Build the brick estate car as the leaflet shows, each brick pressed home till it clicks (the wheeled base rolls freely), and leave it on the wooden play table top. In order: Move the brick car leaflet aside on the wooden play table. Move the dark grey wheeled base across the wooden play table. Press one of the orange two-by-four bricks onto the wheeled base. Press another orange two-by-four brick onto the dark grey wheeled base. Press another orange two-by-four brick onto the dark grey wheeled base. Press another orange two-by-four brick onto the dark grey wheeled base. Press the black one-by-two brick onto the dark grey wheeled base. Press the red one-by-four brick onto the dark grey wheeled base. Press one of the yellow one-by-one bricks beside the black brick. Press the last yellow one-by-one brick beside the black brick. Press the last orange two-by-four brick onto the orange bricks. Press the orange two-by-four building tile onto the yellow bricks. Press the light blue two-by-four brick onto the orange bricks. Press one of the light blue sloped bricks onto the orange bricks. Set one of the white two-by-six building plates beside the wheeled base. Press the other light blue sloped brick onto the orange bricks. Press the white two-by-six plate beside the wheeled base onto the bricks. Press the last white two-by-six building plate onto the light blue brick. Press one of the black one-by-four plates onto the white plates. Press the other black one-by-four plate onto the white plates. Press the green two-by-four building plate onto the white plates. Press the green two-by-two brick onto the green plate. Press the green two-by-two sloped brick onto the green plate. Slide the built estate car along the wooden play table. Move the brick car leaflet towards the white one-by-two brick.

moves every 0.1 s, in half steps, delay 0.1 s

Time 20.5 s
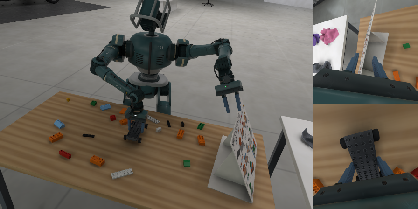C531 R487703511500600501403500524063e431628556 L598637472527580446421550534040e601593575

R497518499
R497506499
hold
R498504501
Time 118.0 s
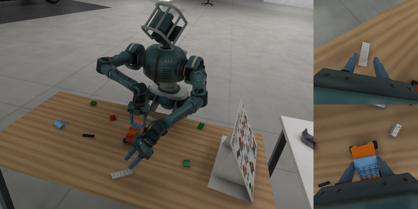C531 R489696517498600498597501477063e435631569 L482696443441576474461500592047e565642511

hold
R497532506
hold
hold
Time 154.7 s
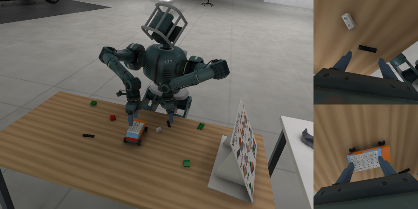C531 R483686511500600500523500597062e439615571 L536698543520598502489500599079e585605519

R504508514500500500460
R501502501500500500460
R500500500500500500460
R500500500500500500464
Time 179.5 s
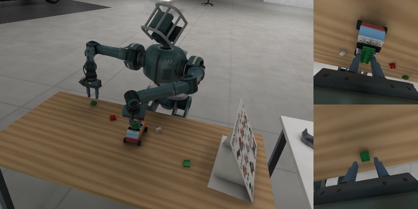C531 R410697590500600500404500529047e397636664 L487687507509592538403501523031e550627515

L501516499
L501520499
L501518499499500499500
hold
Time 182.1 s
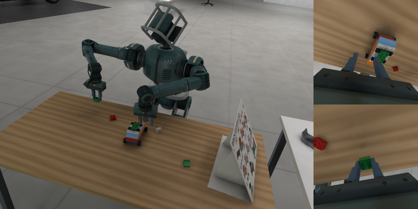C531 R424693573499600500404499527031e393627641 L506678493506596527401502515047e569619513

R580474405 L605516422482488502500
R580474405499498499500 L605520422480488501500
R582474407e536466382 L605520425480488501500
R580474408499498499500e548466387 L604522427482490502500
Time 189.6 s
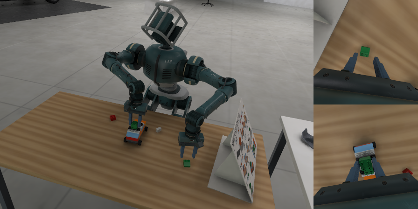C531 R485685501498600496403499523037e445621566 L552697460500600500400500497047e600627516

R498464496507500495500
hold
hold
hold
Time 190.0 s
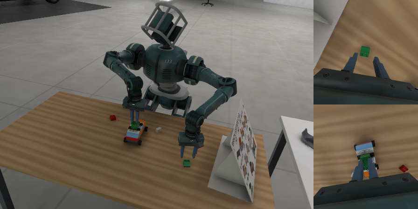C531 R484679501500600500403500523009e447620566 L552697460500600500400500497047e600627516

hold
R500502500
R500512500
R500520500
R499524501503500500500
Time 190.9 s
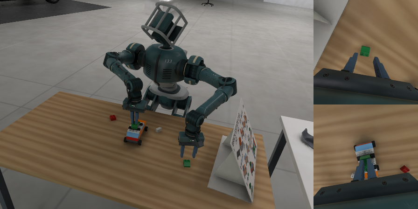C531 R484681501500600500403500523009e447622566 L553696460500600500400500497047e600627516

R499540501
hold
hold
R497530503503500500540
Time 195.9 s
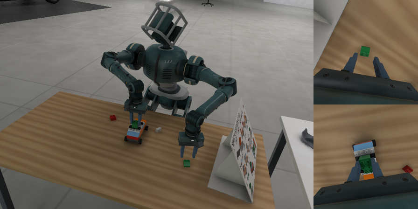C531 R485686505500600498403500523031e443622567 L552697460500600500400500497047e600627516

hold
R499512501 L503518497
R499502501500500500510 L506538497
R500500500 L504548498501498499500e494512497
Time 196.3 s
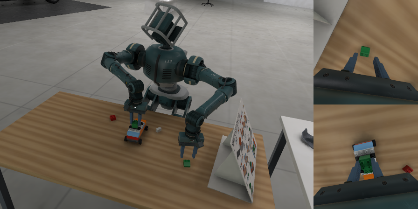C531 R485686505500600498403500523031e443622567 L553699460500600500400500497047e600629516

L503544500e494512497
L500532500e493510496
L501522499500500500460
L500510500500500500460
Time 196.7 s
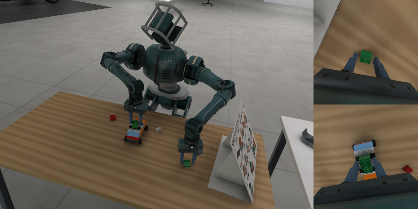C531 R486686505500600498403500523041e443622567 L553707460500600500400500496047e599631515

L500502500499500501460
L500500500499500501463
hold
hold
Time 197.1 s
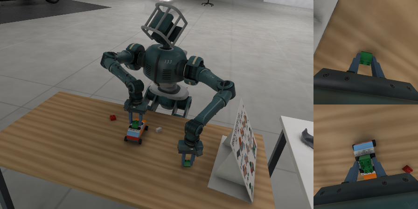C531 R485685505500600498403500523041e443622567 L553708460500600500400500496031e599631515

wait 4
R499488501 L500488500
R494476503 L499474501500504500500
R477462514e478472515 L489454509500516500500
R456458528e458464529 L478444518501532499500
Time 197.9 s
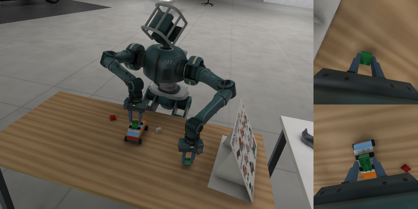C531 R484681506500600498403500523041e441619569 L553703460500600500400500501031e600629516

R430456545 L462442530500554500500
R411458557 L450450541500574500500
R397460563 L446462545499582499500
R396466565e419480575 L444470547500584500500
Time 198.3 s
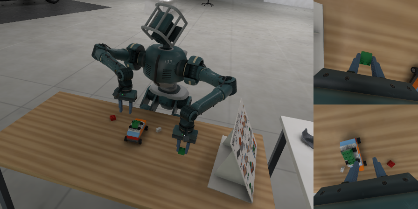C531 R466672517500600498403500523041e424613581 L543692468500600500412501548031e599625516

R401470562503498500500e429484576 L444476547500584500500
R411472557e441490571 L444476547500584500500
R425478548 L443476548500586500500
R442484537 L444476547501586499500
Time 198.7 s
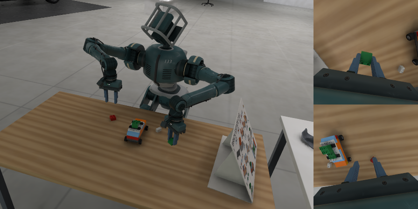C531 R447666529500600499403501523041e411611596 L531687478500600499457501590031e595622515

R464490524 L443476545500586500500e471484496
R479494514 L444476547501584501500e469484496
L446476545501584501500e469488496
R497500500 L446476545500584500500
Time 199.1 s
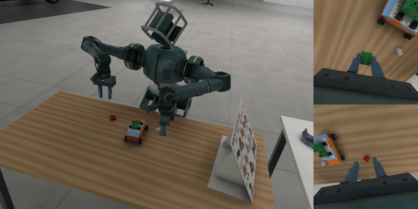C531 R442665533500600500403500523041e408611601 L519682488500600500519500598031e589619514

L443476545500584500500
L444476547500586500500
R500500500 L444476547500586500500
L444476547500584500500
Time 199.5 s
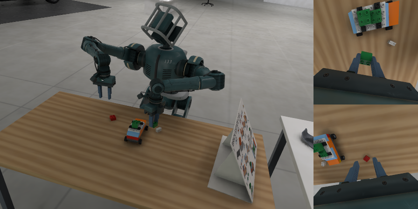C531 R441665533500600500403500523041e408611601 L507676498500600500573500568031e580618513

L443474545500584500500e450488501
L443476545500586500500e449488503
L444480547500586500500e446494503
L447490544500582500500e449500503
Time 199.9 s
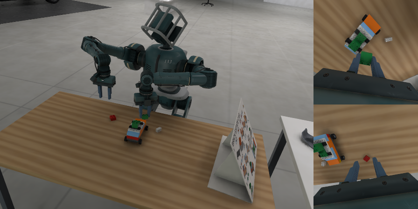C531 R441664533500600500403500523041e408611601 L495671507500600500599500512031e569616514

L458510535500566500500e458506502
L470528524500546500500
L484534512501524501500
L494528503
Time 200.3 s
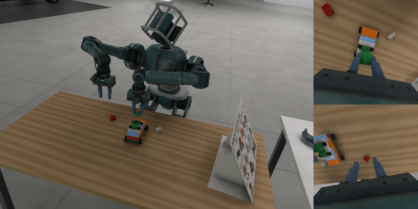C531 R441665533500600500403500523041e408611601 L488676513500600500597500476031e562619514

L500518500500500500500
hold
L500502500
hold
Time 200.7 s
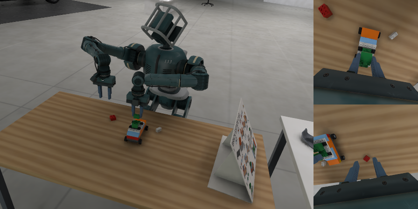C531 R441665533500600500403500523041e408611601 L488678513500600500597500476031e562620514

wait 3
L501508499
L503516497500498500500
L503520497
L501518499
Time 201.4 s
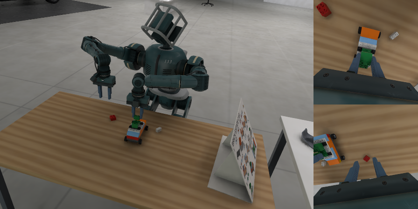C531 R441665533500600500403500523041e408611601 L488681512500600500597500477031e563621513

L500518500
L500518500
L500516500
L500512500
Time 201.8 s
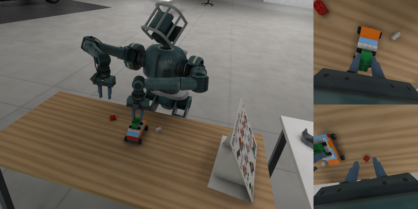C531 R441665533500600500403500523041e408611601 L488684512500600500597500477031e563623513

L500512500
L501516501501500499500
L503522500
L503528500
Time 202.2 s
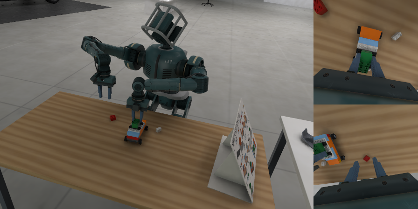C531 R441664533500600500403500523041e408611601 L488686512500600500597500477031e562624513

L504524501
L504524501503500497500
hold
hold
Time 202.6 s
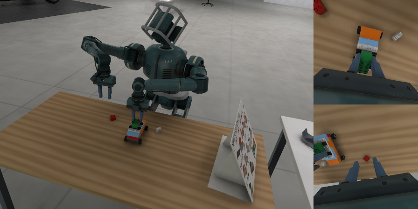C531 R441664533500600500403500523041e408611601 L488686512500600500597500477031e562624513

hold
hold
L501512501501500499500
L500502500500500500510
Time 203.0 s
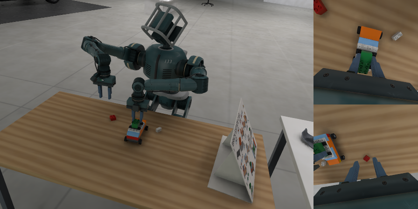C531 R441665533500600500403500523041e408611601 L488686512500600500597500477031e562624513

L500500500
hold
hold
L500496500
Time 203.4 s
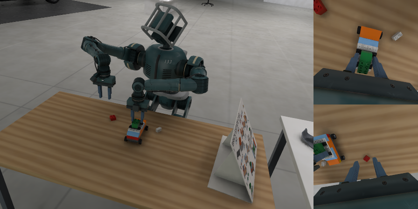C531 R441664533500600500403500523041e408611601 L488686513500600500597500477041e563624513

L501488499
L506474497500496500500
L524460492500480497500
R501500499500500500538 L547450483497462494500
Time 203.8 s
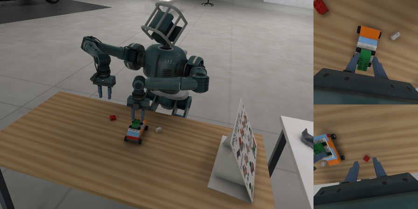C531 R441664533500600500403500523041e408611601 L490681512501600500599499483041e564621513

R510498495 L576444472492440490500
R524494492 L600444464491424489500e571454511
R543488482 L611448460488414489500
R562482473 L613450459485410489500
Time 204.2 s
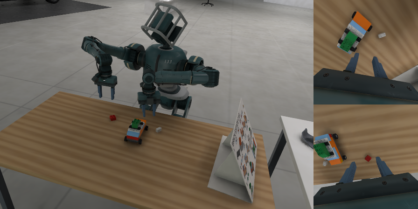C531 R446663531500600500403500523068e410610597 L509669505509600496594493534041e579613515

R585476463e554476446 L613452459482410490500
R601474457 L613452459481412491500
R611480452 L613450459478412491500
R611494452 L613452459477414493500
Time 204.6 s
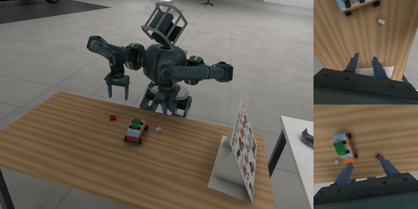C531 R466658522500600500403500523079e424606584 L534658496520598491552497585041e595608520

R604522454500500500500e583506438 L613452459473414494500e564472536
R593552460e574520445 L613452459470414494500e560470541
R564588471500500500500e546538458 L613450459469414496500e554484535
R536610481e523550469 L613450459467416497500e551498530
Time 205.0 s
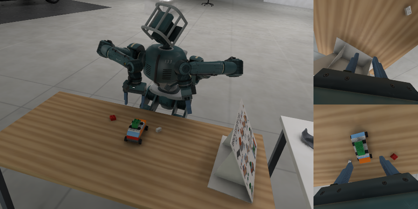C531 R486668513499600500403499523079e439610572 L558648488530595487492516598041e608604527

R515602492 L611450458464418498500e547502529
R507582498 L610452459462418498500e541504526
R501556499 L606454461460422499500e535506524
R499536499 L597458464463430499500e529504521
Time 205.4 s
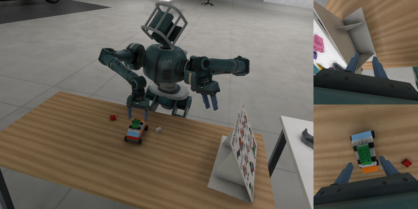C531 R488686512500600500403500522079e440619569 L581638479539590483440540569041e618605533

R500516500 L581464470470444500500e519498517
R500508500 L562472476475456501500e513496515
L539482484482472500500
L522490490490486499500
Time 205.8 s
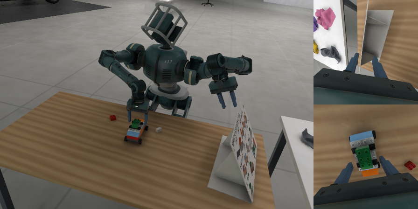C531 R488689512500600500403500522079e440620569 L595632474545587481421549537041e621605536

L508496497496494499500
L503498500
hold
hold
R497518500
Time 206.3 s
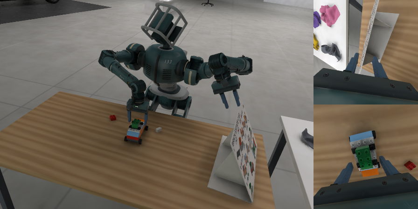C531 R488689512500600500403500522079e440620569 L596631474546587480420550534041e621605536

R496534502499502501500
R497546503
R500544500499500501500
R500534500
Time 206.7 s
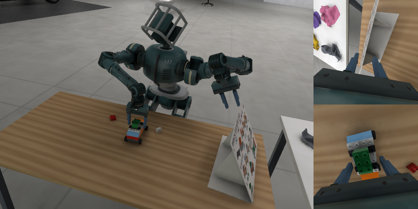C531 R487696513499600499403499523079e439624568 L596631474546587480421550534041e621605536

R500520500500500500460
R500510500500500500460
R500502500500500500460
R500500500500500500460
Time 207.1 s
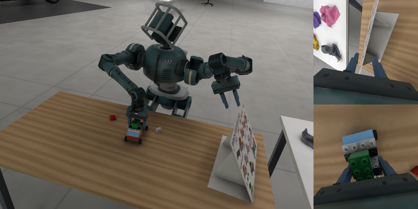C531 R487700513499600499403499523063e439626568 L596631474546587480421550534041e621605536

R500500500500500500490
R500500500500500500490
R500500500500500500490
hold
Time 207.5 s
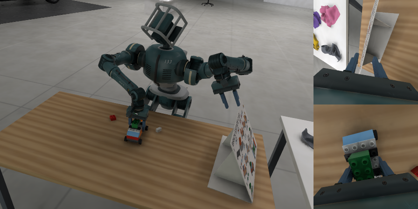C531 R487700513499600499403499523063e439626568 L596631474546587480421550534041e621605536

hold
hold
hold
R499488501
R496476502
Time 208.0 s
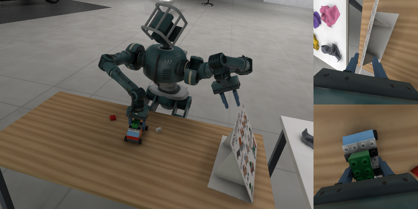C531 R487699513499600499403499523063e439625568 L596632474546587480421550534041e621605536

R482460505
R462452509e470468521
R430456518e447470535
R404468526e429478549 L500500500
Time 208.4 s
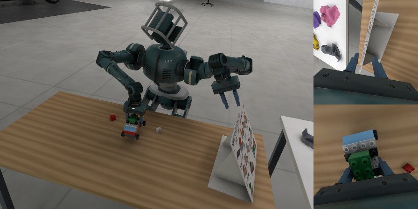C531 R479691515499600499403499523063e433620572 L596631474546587480420550534041e621605536

R388484528e424486558
R385492528501500499500e428494559
R385496528e432502560
R384498530e439502561
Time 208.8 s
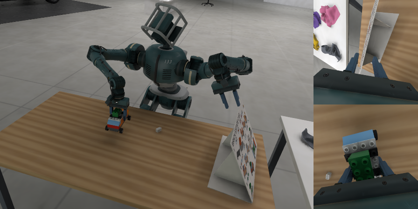C531 R455688521500600499403500523063e417619585 L596631474546587480421550534041e621605536

R385502531
R387502530
R387510530
R392520527500500500500e466516547
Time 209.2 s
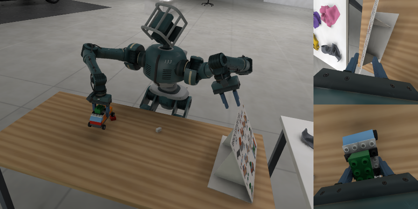C531 R430689527500600500403500523063e406621598 L596631474546587480421550534041e621605536

R419536521e476518532
R451546512e487522515
R478542507e494518503
R494528500
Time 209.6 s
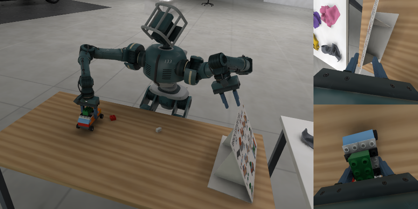C531 R418698531500600500403500523063e402625602 L596632474546587480421550534041e621605536

R501514499
R501506499
hold
hold
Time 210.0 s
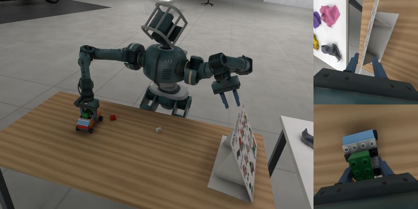C531 R418700530499600500403499523063e403626602 L596631474546587480421550534041e621605536

hold
hold
R500504500500500497513
hold
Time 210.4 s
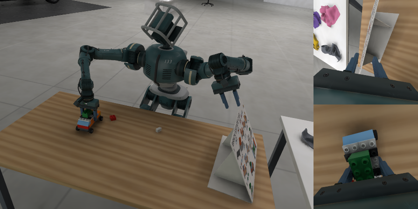C531 R418700530499600500403499523065e402626602 L596631474546587480421550534041e621605536

hold
R500500500500500500500
R501498501 L501502499
R501490501 L506510497
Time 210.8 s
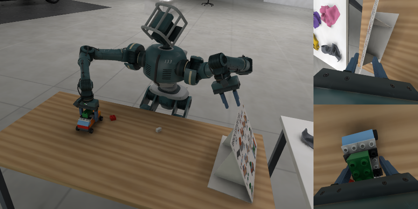C531 R418700531500600500403500523076e402626602 L596632474546587480421550534041e621605536

R499476501 L511522497
R497456506 L514528494
R495438512 L514528494
R491418522 L510518495
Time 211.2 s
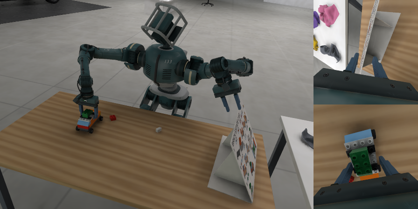C531 R418692532500600500403500523076e402623605 L599637473546587480421550534041e623608536

R488406535e492458541 L507510498
R480410552
R473426572
R463458588
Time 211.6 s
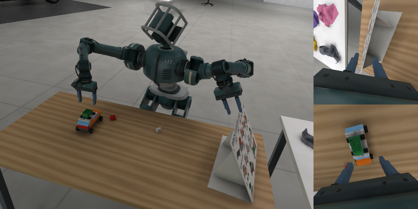C531 R413673542500600500403500523076e399616617 L600638472546587480421550534041e624609537

R460486598
R461510597
R465520587e487526588
R470522572e494524573
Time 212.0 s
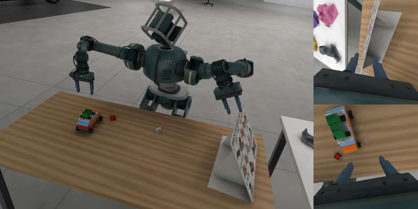C531 R405673562500600500403500523076e394621637 L600638472546587480421550534041e624609537

R477518555e497522557
R486514536
R493506520
R496502507
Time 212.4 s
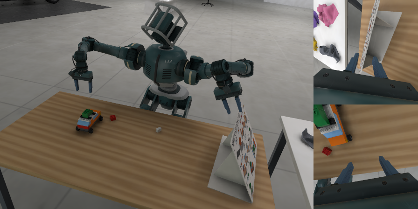C531 R402676571500600500403500523076e394624646 L600638472546587480421550534041e624609537

hold
hold
R500500500
L500502500
L506510503
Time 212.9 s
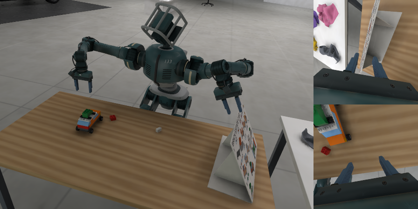C531 R402676571500600500403500523076e394625646 L600638472546587480421550534041e624609537

L514522505
L523538502
L528548496
L525546493
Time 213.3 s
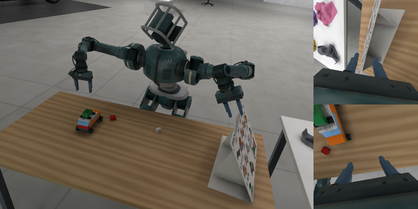C531 R402676571500600500403500523076e394625646 L604645473546587480421550534041e628614538

L518536492500500500460
L511522494
L507512495
hold
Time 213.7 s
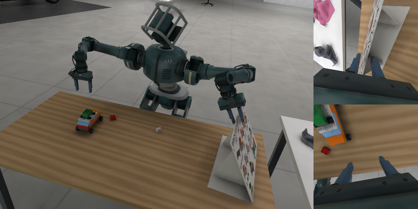C531 R402676571500600500403500523076e394625646 L607651471546587480421550534021e629617539

hold
hold
hold
hold
